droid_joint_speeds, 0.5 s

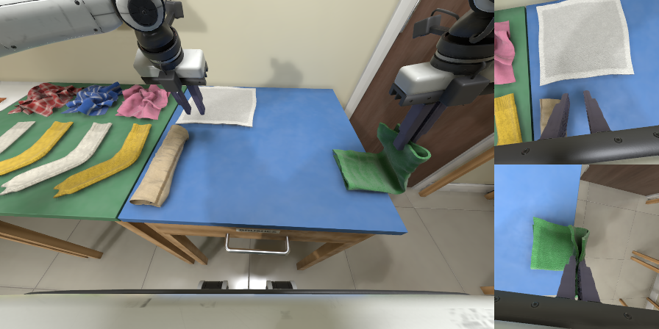R joints 117 60 -100 107 -82 108 49, 417 -350 915, -1 -22 -98, -5 -97 22, 5. L joints 107 35 -94 96 85 -82 59, 566 149 902, 38 -2 -93, -4 -100 0, 29. Torso joints 216. Base. Head 0 52. Camera 145 0 1179, 62 0 -78, 0 -100 0

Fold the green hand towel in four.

[0.23, -0.36, -0.44, 0.05, 0.03, -0.09, 0.26, 0.97, 0.00, 0.00, 0.00, 0.00, 0.00, 0.00, 0.00, 0.78, 0.001, 0.000, 0.000, 0.000, 0.00, 0.00]
